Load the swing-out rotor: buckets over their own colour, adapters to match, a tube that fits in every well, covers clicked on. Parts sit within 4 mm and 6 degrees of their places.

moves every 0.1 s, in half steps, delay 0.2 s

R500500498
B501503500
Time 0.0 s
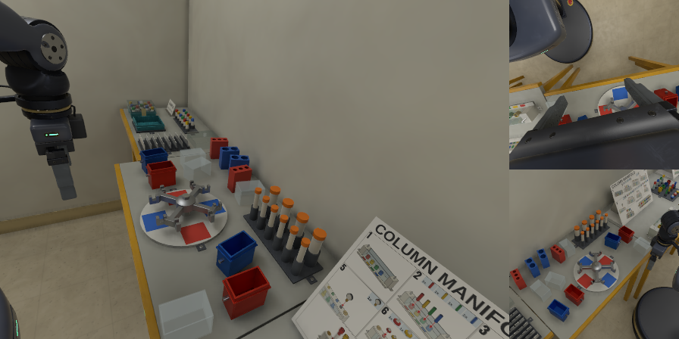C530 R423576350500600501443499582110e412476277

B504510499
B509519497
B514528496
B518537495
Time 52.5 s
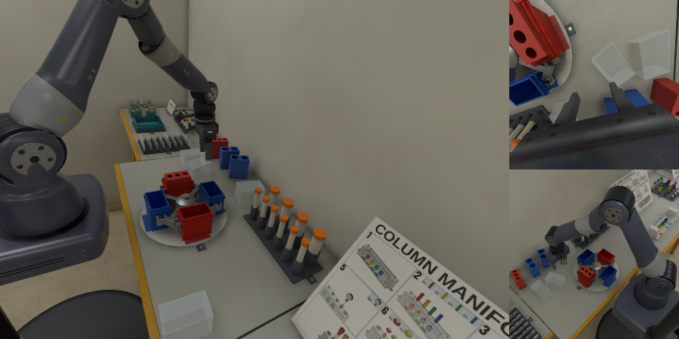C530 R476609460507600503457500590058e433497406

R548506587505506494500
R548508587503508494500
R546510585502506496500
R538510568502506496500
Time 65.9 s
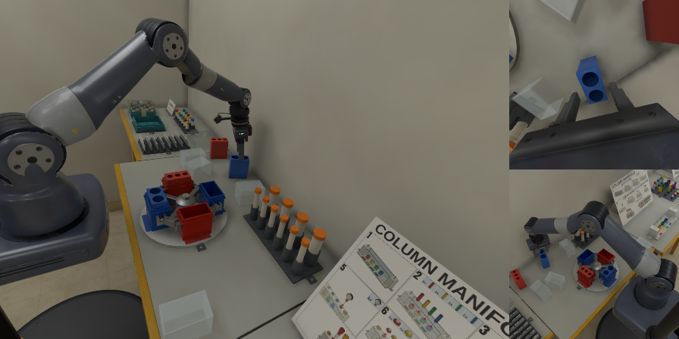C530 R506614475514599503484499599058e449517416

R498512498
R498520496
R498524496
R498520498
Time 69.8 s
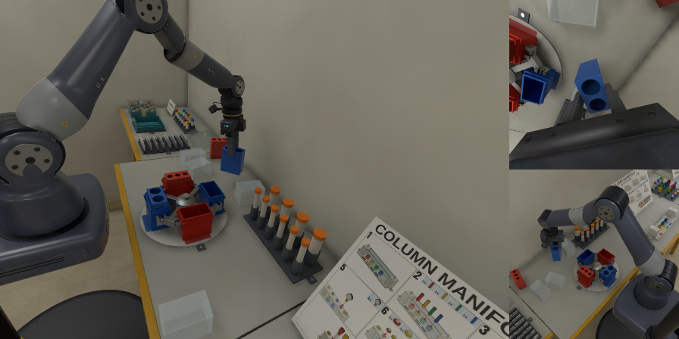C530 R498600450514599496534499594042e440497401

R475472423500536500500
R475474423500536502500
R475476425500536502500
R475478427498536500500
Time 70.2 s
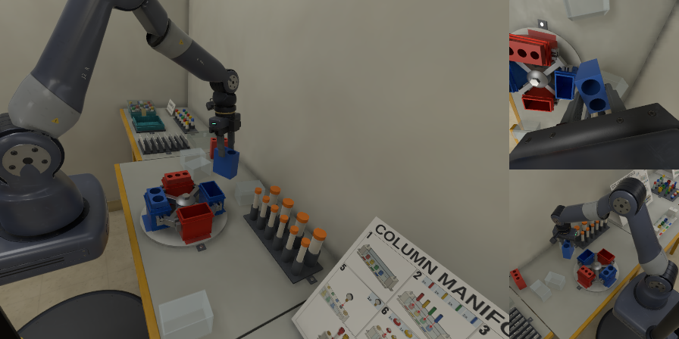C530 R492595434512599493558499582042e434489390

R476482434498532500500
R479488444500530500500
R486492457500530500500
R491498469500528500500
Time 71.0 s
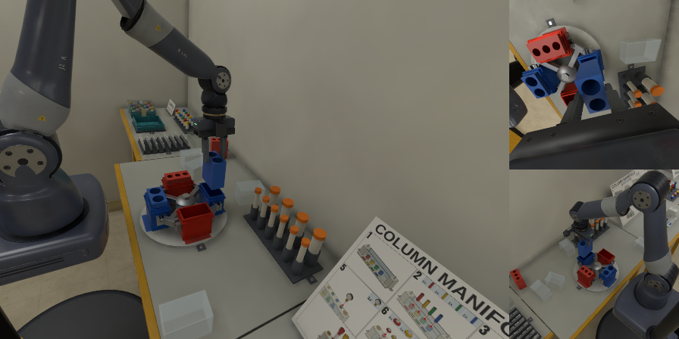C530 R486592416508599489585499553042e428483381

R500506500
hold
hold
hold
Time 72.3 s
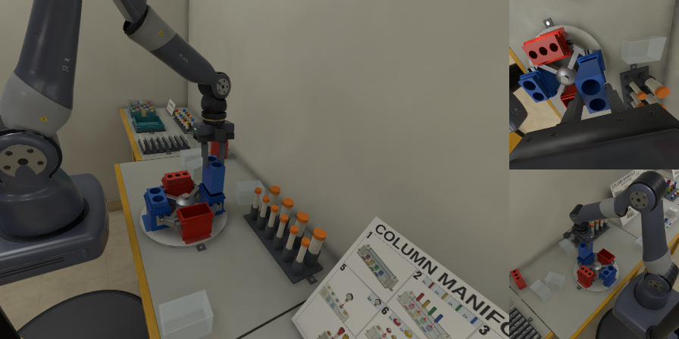C530 R486596416508599489586499551042e430484382

R498514500
R498524500
R498534498
R500546498
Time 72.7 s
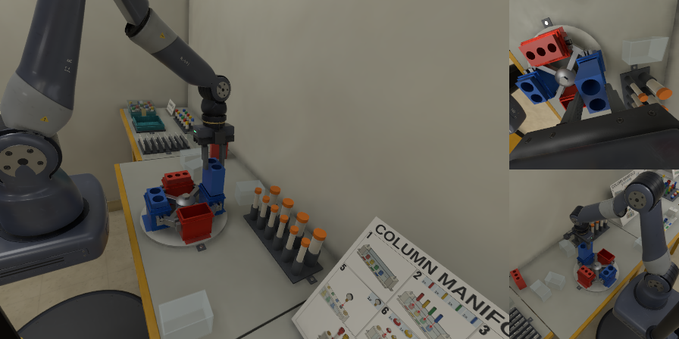C530 R486598416508599489586499551042e431485383

R500556498
R498554498
R498546498
R498532498
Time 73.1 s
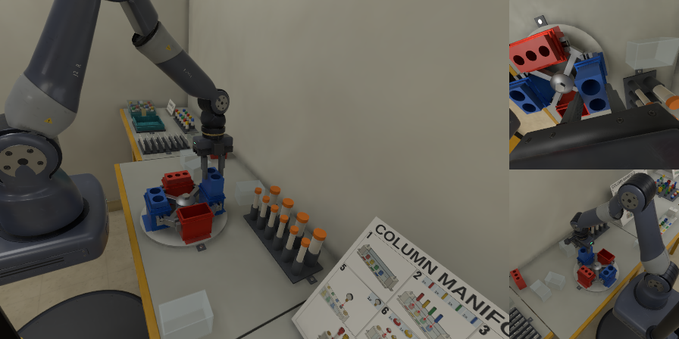C530 R486610416508599489586499551042e437490388

R498520498
R498510498
R500504498
R500500500
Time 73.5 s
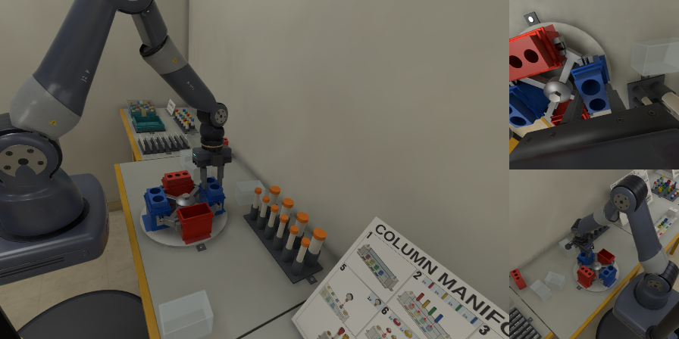C530 R486616416508599489586499551042e440492390

hold
hold
hold
R500500498500500500511
hold
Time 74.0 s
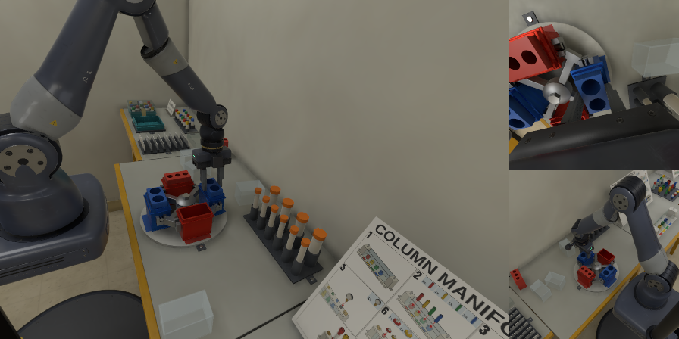C530 R486617416508599489586499551042e440492390

hold
R498498498
hold
hold
hold
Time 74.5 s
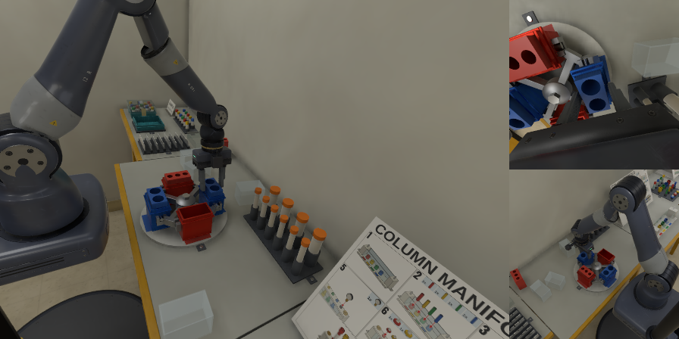C530 R486617416508599489586499551053e440492390

R500476498
R500454502502500500500
R496456520508504505500
R494474544511506507539
R495488574513508507500
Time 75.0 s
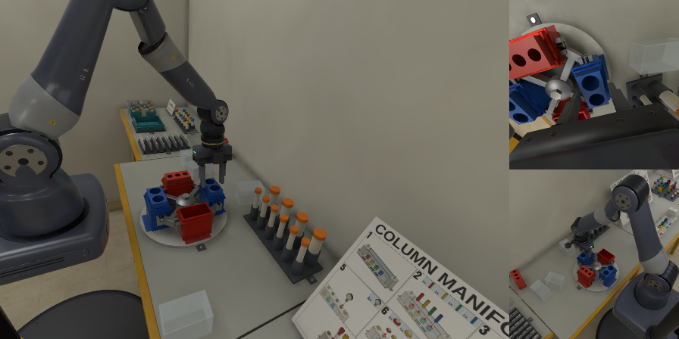C530 R486611416507599490586499551053e437489388

R493496594513508507500
R494498606515506509500
R494500608515506507500
R494502612515506507500
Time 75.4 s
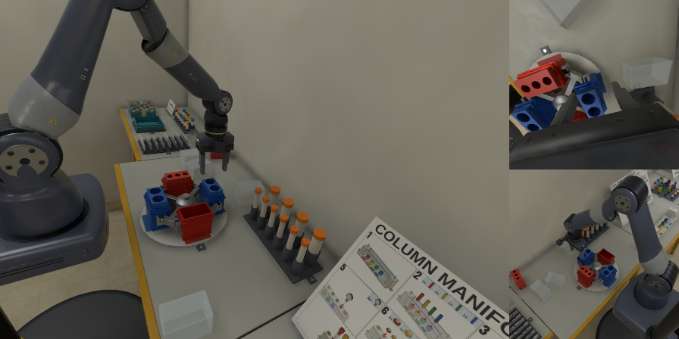C530 R485609433501600499589499546075e438493394

R492502612515506507500
R494502610516506505500
R494502612516508505500
R494504608516508505500
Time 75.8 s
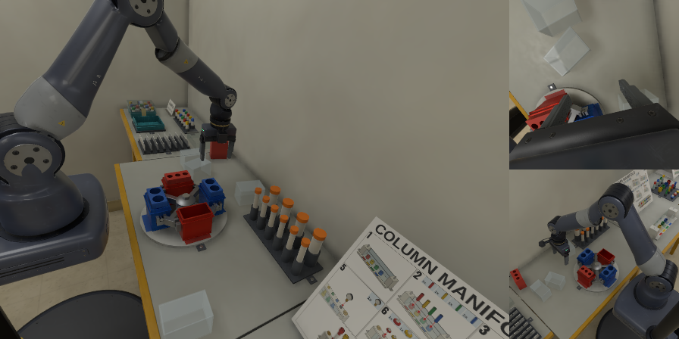C530 R483609458496599510591500542092e440500404

R494504610516506505500
R494504610518506506500
R494504610518508506500
R494506608516508505500
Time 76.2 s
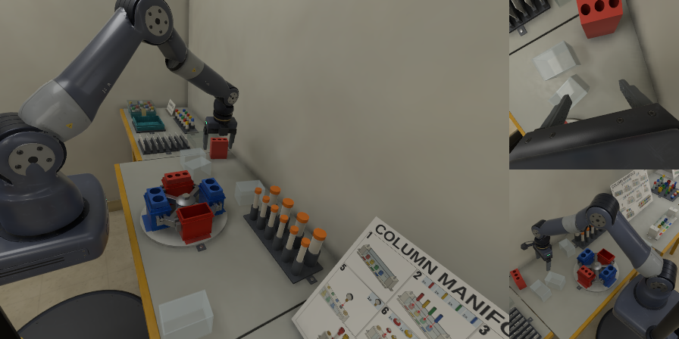C530 R482610482492598521593499538092e442509414

R494508606516506505500
R496508586518506506500
R497506558516506503500
R499504534512506503500
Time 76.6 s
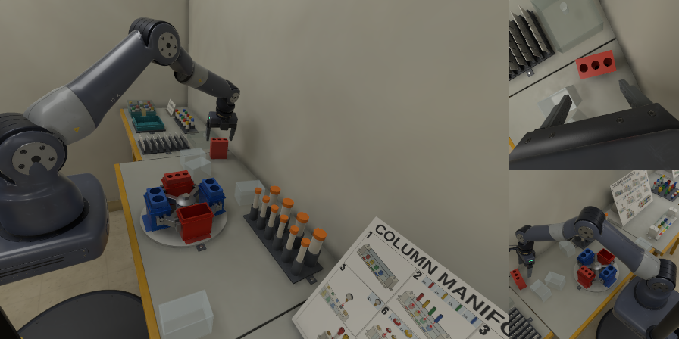C530 R480612505489594532594500533092e444522424

R500504518508504503500
R501502506
hold
hold
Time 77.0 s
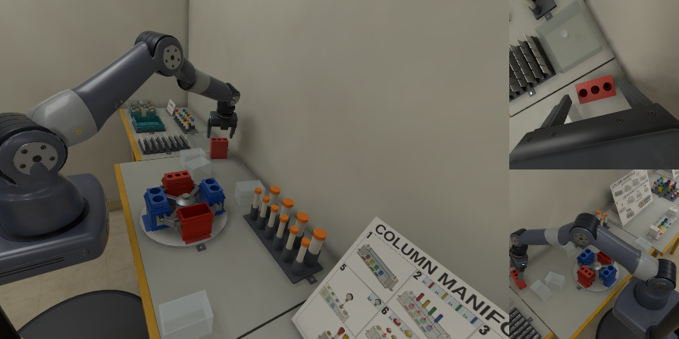C530 R480613513488591539596500529092e444525426

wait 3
R498496496
hold
hold
R500498496
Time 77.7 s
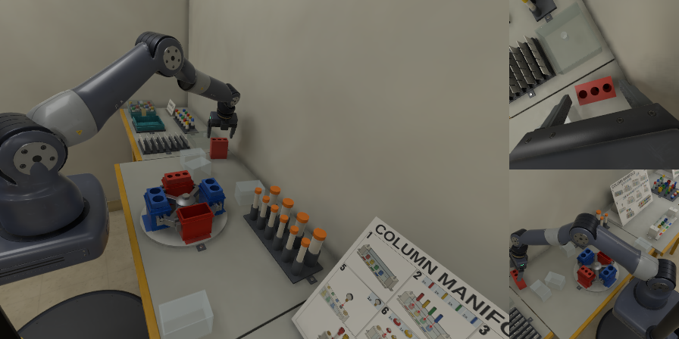C530 R480613513488591539596500530092e444525426

hold
R500502498
R498512500502500498500
R498520500
R498522498
R498520496
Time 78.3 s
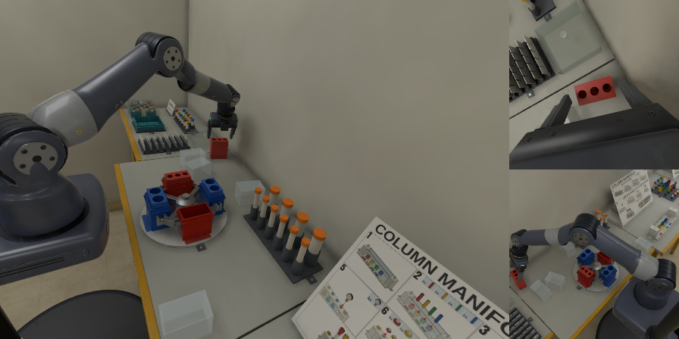C530 R480615513489591540596499530092e444526426

R498512496
R498504498
R500500498
hold
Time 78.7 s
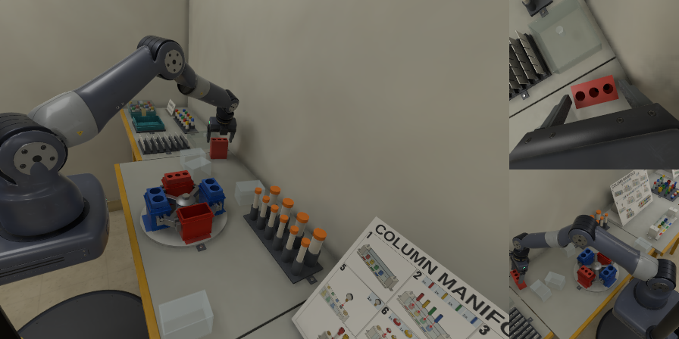C530 R480619513489591540596499529092e444527427

hold
R498498498500500500478
hold
hold
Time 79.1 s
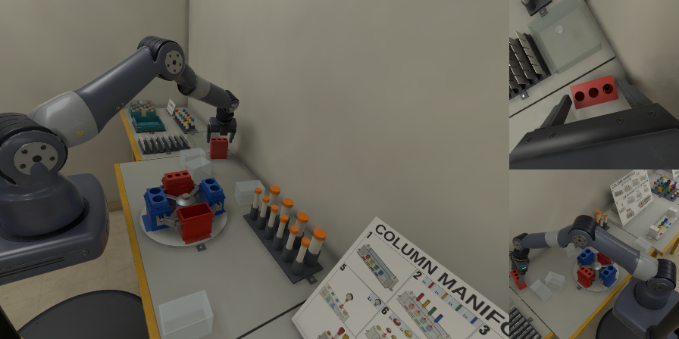C530 R480619513489591540596499529088e445527427

hold
hold
hold
R500498496500500500494
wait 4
R498468498
R498440498
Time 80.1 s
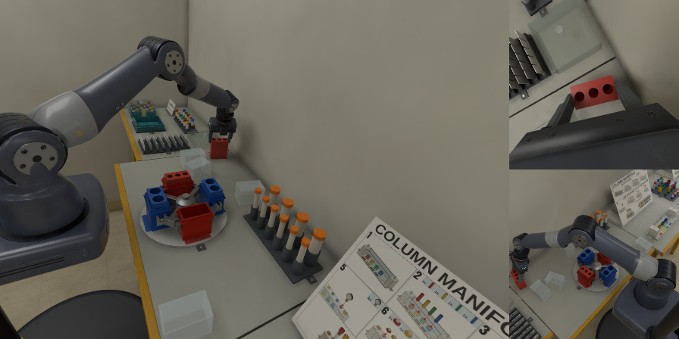C530 R480619513489591540596499530076e445527427

R500422496
R499430486500498500500
R500444456502496500500
R499464422502494500500
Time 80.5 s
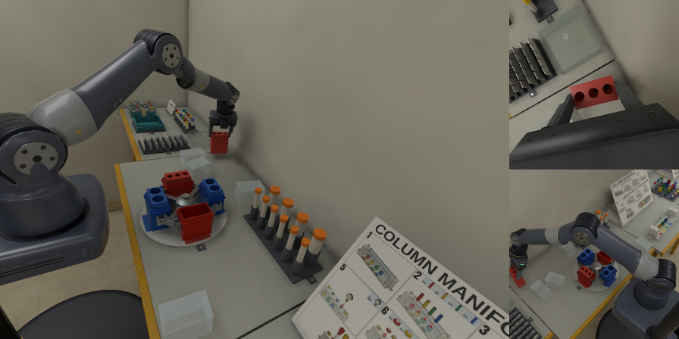C530 R480608512489591540596499530076e443520423

R499474400500494500500
R498478389498494500500
R496480387500494500500
R496480389500494502500
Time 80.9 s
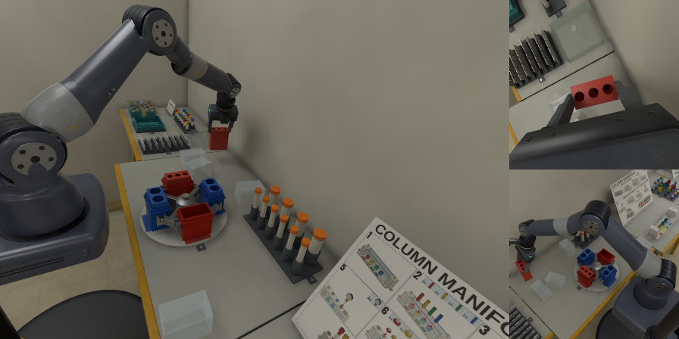C530 R480601495487591540594499533076e441506411

R498478387500494502500
R498480387500494500500
R498480389
R498480389498496500500
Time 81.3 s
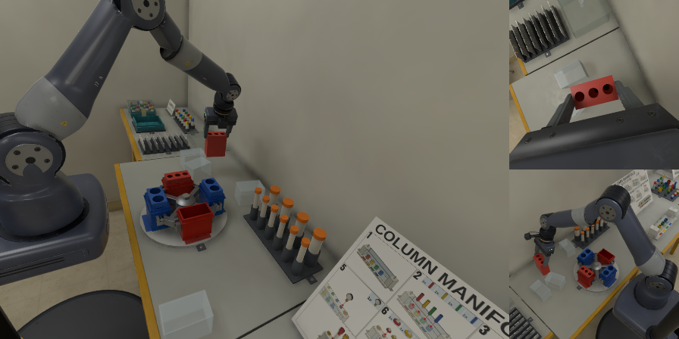C530 R480597472485591539593499537076e439494397

R498480389498494500500
R498482387500494500500
R498482389500494502500
R498482387
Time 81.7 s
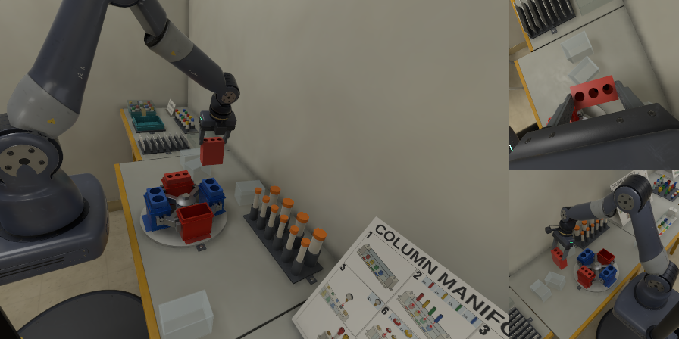C530 R479593448484591538591499541076e435487384

R498482389500496500500
R498482387500494500500
R500484390498494500500
R500486390498494500500
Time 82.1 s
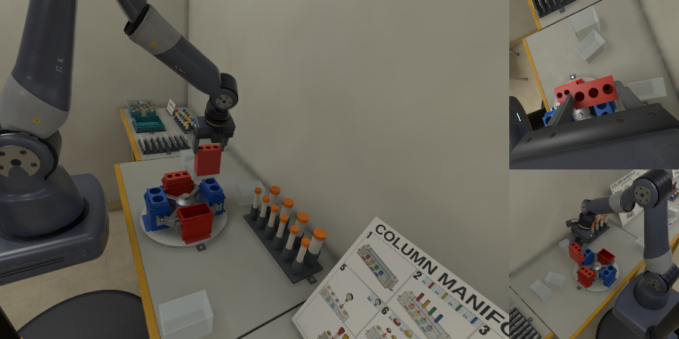C530 R479590424483591538590499544076e430482372

R500488388500494500500
R500490392
R499496400500494500500
R500506418498492502500
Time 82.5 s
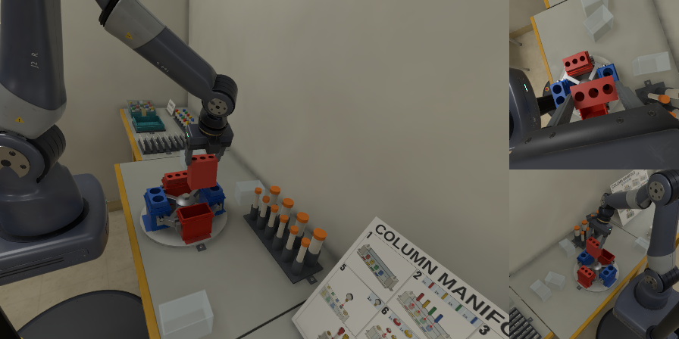C530 R479587400482591537588498547076e426480363

R500524454498494502500
R502540482
R500536498
R500522500
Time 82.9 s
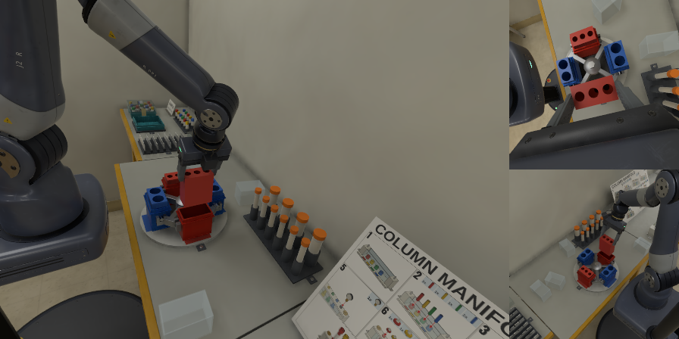C530 R479591386480591536586499551076e429481360

R500508500
hold
hold
hold
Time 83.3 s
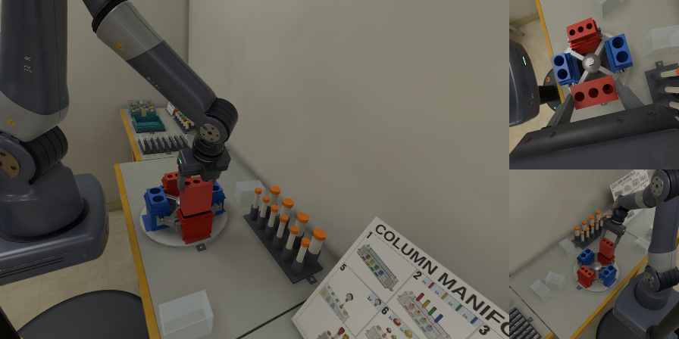C530 R479595386480591536586499551076e432482361

hold
hold
R500500500
hold
hold
R498498500
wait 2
R498502500
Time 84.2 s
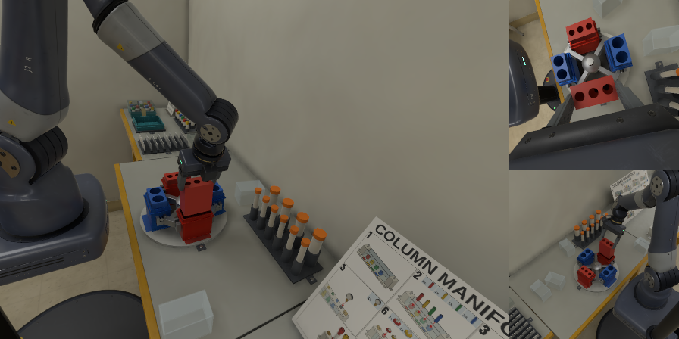C530 R479595386480591536586499551076e432482361

R498506502
R498510502
R500514500
R500524498
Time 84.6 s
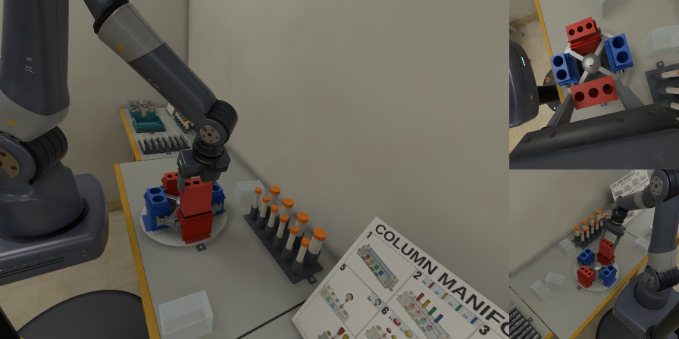C530 R479596387480591536586500551076e432482361

R500532498
R498546500
R498556500
R498554498500500498500
